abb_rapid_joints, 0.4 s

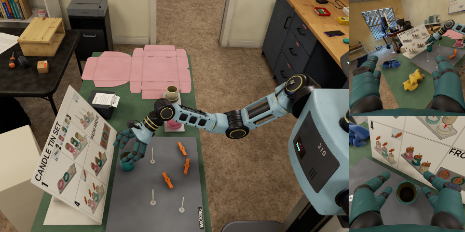R joints 36 7 -7 80 30 -69 67, 687 -157 107, 66 38 -64, 49 -87 0, 65, tips 19 -41 131, 19 41 131, -19 41 131, -19 -41 131. L joints -9 11 55 144 -88 85 -136, 381 309 286, 82 -55 -16, -58 -78 -24, 112, tips 19 66 131, 19 -66 131, -19 -66 131, -19 66 131. Torso joints 712. Base. Camera 557 478 920, -5 -71 -70, -100 3 5
T_ROB_R: MoveAbsJ [35.9,7.2,-7.0,80.1,30.0,-68.6,67.3], vmax, fine, tool0;
T_ROB_R: g_MoveTo 65.3;
T_ROB_R: Set_thumb [18.6,-40.8,131.1];
T_ROB_R: Set_index [18.6,40.7,130.7];
T_ROB_R: Set_middle [-18.6,40.9,131.2];
T_ROB_R: Set_ring [-18.6,-41.1,131.0];
T_ROB_L: MoveAbsJ [-9.3,11.0,55.2,144.0,-88.4,85.3,-136.5], vmax, fine, tool0;
T_ROB_L: g_MoveTo 111.7;
T_ROB_L: Set_thumb [18.6,66.1,131.0];
T_ROB_L: Set_index [18.6,-66.1,131.0];
T_ROB_L: Set_middle [-18.6,-66.1,131.0];
T_ROB_L: Set_ring [-18.6,66.2,131.0];
Set_torso [712.0];
Set_base [0.0,0.0,0.0];

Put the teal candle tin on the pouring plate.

T_ROB_R: MoveAbsJ [33.8,6.8,-7.0,77.6,30.3,-64.4,65.1], vmax, fine, tool0;
T_ROB_R: g_MoveTo 65.7;
T_ROB_R: Set_thumb [18.6,-40.6,131.0];
T_ROB_R: Set_index [18.6,40.9,130.7];
T_ROB_R: Set_middle [-18.6,41.3,131.5];
T_ROB_R: Set_ring [-18.6,-41.3,131.0];
Set_base [-0.1,0.0,0.0];
